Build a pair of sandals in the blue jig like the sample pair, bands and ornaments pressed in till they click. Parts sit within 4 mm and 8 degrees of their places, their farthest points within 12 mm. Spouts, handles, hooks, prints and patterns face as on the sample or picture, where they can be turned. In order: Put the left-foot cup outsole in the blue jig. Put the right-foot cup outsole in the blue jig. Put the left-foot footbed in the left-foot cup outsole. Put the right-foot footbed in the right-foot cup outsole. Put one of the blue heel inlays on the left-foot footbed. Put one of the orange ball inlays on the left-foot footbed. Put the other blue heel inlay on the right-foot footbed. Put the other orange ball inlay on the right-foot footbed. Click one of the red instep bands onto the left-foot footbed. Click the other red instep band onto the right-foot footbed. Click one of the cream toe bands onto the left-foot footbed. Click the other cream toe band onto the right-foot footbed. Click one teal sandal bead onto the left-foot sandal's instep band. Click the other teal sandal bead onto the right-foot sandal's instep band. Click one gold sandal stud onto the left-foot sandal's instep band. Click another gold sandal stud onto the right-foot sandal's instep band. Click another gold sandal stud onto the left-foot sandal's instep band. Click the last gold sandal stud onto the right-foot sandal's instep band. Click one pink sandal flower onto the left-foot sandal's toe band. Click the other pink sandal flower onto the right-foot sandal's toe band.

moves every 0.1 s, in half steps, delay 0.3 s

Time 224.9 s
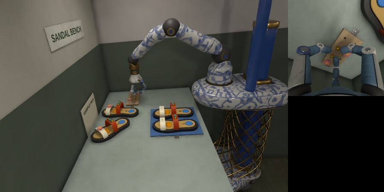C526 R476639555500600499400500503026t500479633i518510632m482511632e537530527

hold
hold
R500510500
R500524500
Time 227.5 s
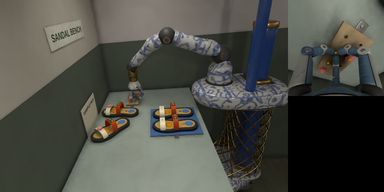C526 R473652558500600499400500505009t500487632i510506632m489506632e532540530

R527458460500506500500
R542460438500512500500e532444449
R554470422500514500500e538444438
R561478413500514498500
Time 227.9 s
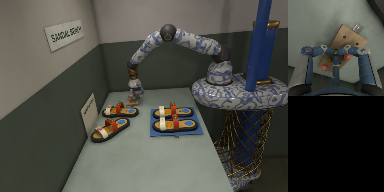C526 R475646555499600499400499506009t500487632i510506632m489506632e533536528

R563482411500514498500
R561482411500516498500
R561482411500516498500
R561484411500514498500
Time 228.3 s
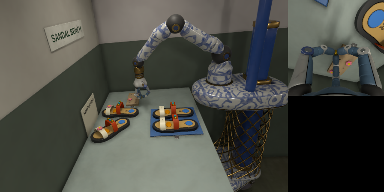C526 R487640538499600499401499516009t500487632i510506632m489506632e542524517

R561484411498514498500
R561484411498514498500
R559484413500514498500
R561484411500516498500
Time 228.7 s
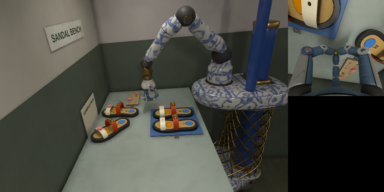C526 R498637521499600500403499526009t500487632i510506632m489506632e552515505

R561482411500516498500e561480456
R559482413500514500500e561484457
R559484411500514500500e562486463
R559488411500514498500
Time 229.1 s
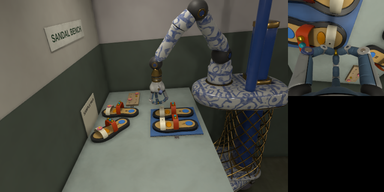C526 R512633502499600499407500537009t500487632i510506632m489506632e565509496

R557492416498514498500
R547506431498512498500
R534516451500508500500
R517514474500504500500
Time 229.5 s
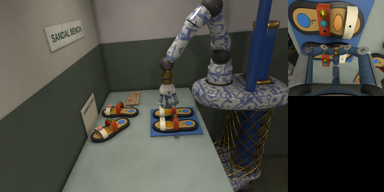C526 R526630481500600500412500548009t500487632i510506632m489506632e578506488

hold
hold
hold
R498508502498500498500
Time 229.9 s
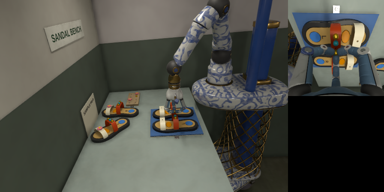C526 R533632471500600500415500552009t500487632i510506632m489506632e583506483

R498514502
R498516502
R500514502
hold
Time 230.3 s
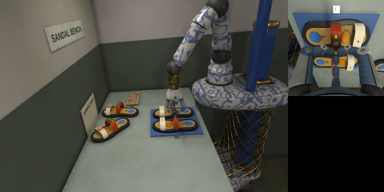C526 R533633472500600499415501552009t500487632i510506632m489506632e582507483

hold
hold
R500510500t500508495i488494491m511493491
R500520500t500512492i483491486m516490486
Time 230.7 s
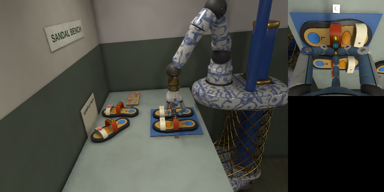C526 R533635472501600499415501552009t500487632i510506632m489506632e581508482

R500524502i483491485
R500530502t500513492i483490486m517491487
R500530502t500513492
R500526502t500510495i486493491m513493492
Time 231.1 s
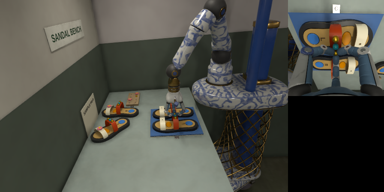C526 R533637472500600498415501552009t500487631i511506631m489506631e580509482

R500512502t500503499i495497498m505497498
R500500502t500499501i500500501m500499500
R500496502t500498501m499500500
R500496502t500498500i501501500m498501500
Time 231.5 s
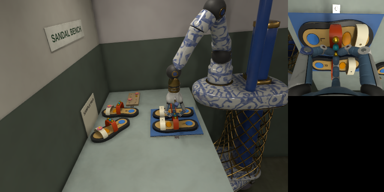C526 R533637472500600498415501552009t500487630i511506630m489506630e579509482

Rt500497500i502501500m498501500
R500496500t500496500i503502499m497502500
R500490500i503502500
R500486500t500498501i503502501m497502501
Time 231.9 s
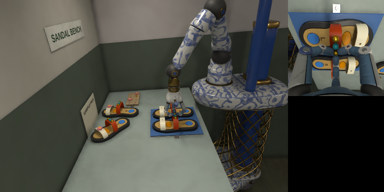C526 R533636472501600499415501552013t500485631i512506631m488507630e580509482

Rt500498501i503502501
Ri502502502m497502502
Rt500499501i502502502
Rt500499501
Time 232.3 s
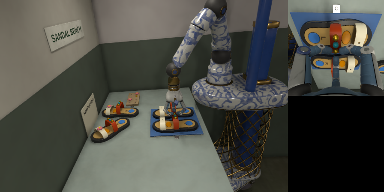C526 R533634472500600498415501552020t500481631i516508631m485509630e581508483

R499496504t500500501
R489484520500494500500
R477474539500488500500
R462480564500482500500
R450492581502476500500e464498531
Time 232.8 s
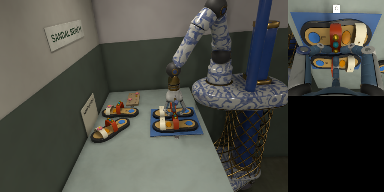C526 R532634472500600499415501552025t500479633i518510633m482510632e581507483

R446502590502472500500e454506530
R448506592500472500500
R448506594500472500500
R446506592502474502500
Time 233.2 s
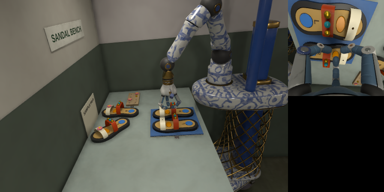C526 R526630482500600498410501543025t500480633i518510633m482510632e576505490

R446508590502474502500
R446508592500472500500
R446506592500472500500
R446506592502472502500
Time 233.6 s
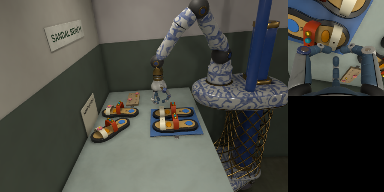C526 R513632505501600499402501521025t500480633i518510633m482510632e565507499

R448506590502472502500e458526544
R446506592500472502500e458530546
R446508592500474502500e459532552
R446508592500474502500
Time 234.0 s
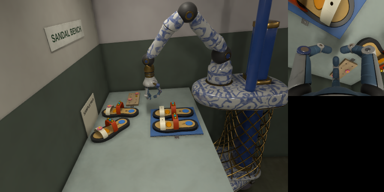C526 R501633525501600499400501500025t500480633i518510633m482510632e554512510

R446506590500472500500
R446508590502472500500
R448512590502474502500
R451516585500474502500
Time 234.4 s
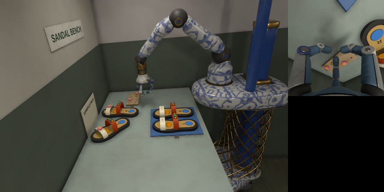C526 R489635545500600499402500480025t500480633i518510633m482510632e545519521

R461522568500480502500
R472528546500486502500
R485520522
hold
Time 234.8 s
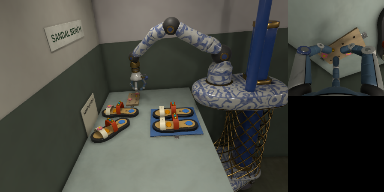C526 R477637564501600500408501460025t500480633i518510633m482510632e537529535

hold
hold
R500512498500500502500
R502528498
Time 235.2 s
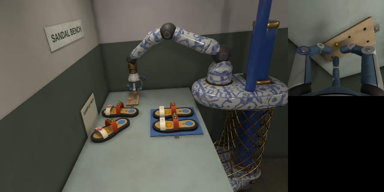C526 R473641570500600500411500454025t500480633i518510633m482510632e535536540

R502542498
R500548500t500502500i498499500m502499501
R498536500t500502499i498499499m502499500
R500518500t500504498i495497497m505497498
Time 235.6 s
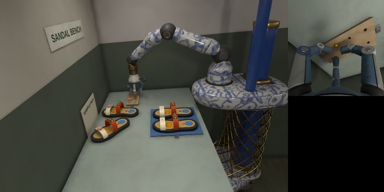C526 R473644570499600500411499454025t500480633i518510633m482510632e534536540

Rt500501499i499499499m501499499
Rt500502499i497498498m503498498
Rt500499501i500500501m500500501
Rt500501500i498499499m503499499
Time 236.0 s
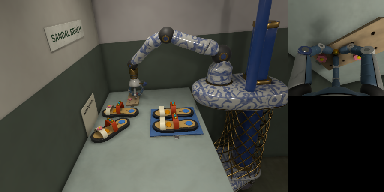C526 R473652570499600500411499454020t500482632i516509632m484509632e532541541

Rt500503501i498499502m502499502
Rt500504501m503498501
Rt500504501i497499502m503498502
Rt500504500i496498500m504498500
Rt500500499i499499499m501499499
Rt500502497i496497496m504498496
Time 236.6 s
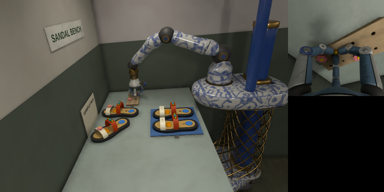C526 R473652570499600500411499454013t500485632i513507632m488507632e532541541

Rt500505496i493496494m507496494
Rm508496494
Rm507496495
hold
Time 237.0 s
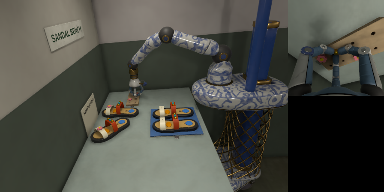C526 R473652570499600500411499454010t500486632i512507632m489506633e532541540

hold
R500488500
R504474497
R516462484500506502500e513464476
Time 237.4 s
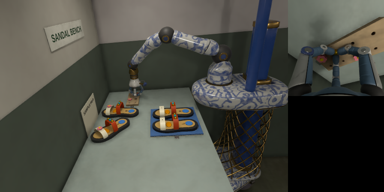C526 R473652570499600500411499454009t500487632i511506632m490506632e532541540

R530456470500514500500e521448463
R548460449500524500500
R562468435500532498500
R569474428500534498500
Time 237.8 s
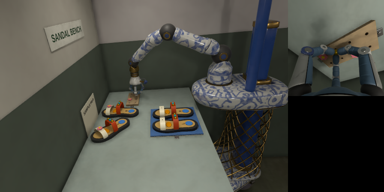C526 R476646568498600500410498457009t500487632i511506632m490506632e534537538

R571480426500534498500
R571482426500536498500
R571482426500536498500
R571480426500534498500
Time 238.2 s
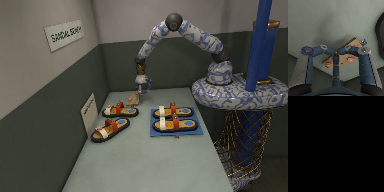C526 R489639554498600500402498479009t500487632i511506632m490506632e542523528

R571480426500534498500
R571482426500534498500
R569482426498536498500
R569482426498536498500
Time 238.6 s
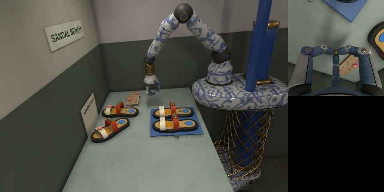C526 R504635538499600501400499505009t500487632i511506632m490506632e552512517

R569482426500534498500
R569486426500534498500
R567492430500532498500
R553504444500526500500
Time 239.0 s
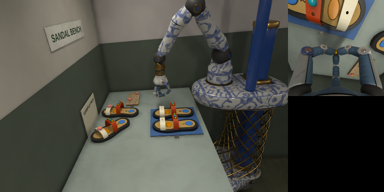C526 R520631522499600500405499531009t500487632i511506632m490506632e565504508

R539514460500520500500
R519512479
hold
R500500500498500498500
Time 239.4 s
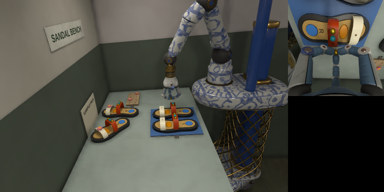C526 R533631508499600501414499551009t500487632i511506632m490506632e576500501

R500500500e499504494
Re501504492
hold
hold
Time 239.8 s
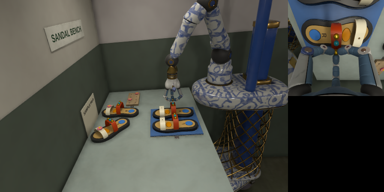C526 R534632506500600500415500553009t500487632i511506632m490506632e577500500

R498506500
R498512500
R498514500
R498512500
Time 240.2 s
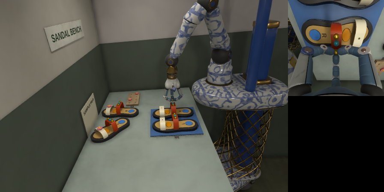C526 R534632506500600500415500553009t500487632i511506632m490506632e577501499

R500508500
hold
hold
hold
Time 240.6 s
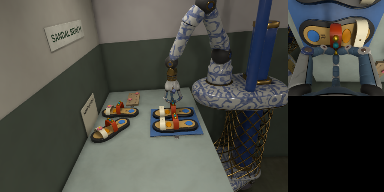C526 R534635506500600500415500553009t500487632i511506632m490506632e574502498

R500508500t500508495i489493491m511493491
R500518500t500512492i484490486m516490486
R500524500
R500528500t500513491i483490486m517490486
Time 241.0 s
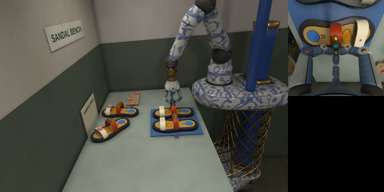C526 R534636506500600500415500553009t500487632i511506632m490506632e574502498

R500528500t500513492i483490487
R500522500t500510496i487492492m513492491
R500510500502500498500t500503499i495497498m505497498
R500498500t500499501i500500501m500500501
